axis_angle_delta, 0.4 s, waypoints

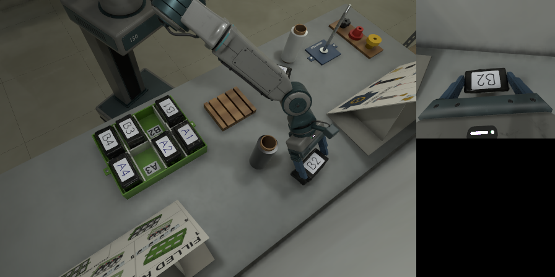R 886 -50 68, 64 -9 -76, -13 -99 0, 97. Camera 792 -460 741, -26 37 -89, 78 62 3

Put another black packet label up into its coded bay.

position: 0.0 0.0 3.7; rotation: 0.26 0.82 -0.51 0.1; gripper: 8.3
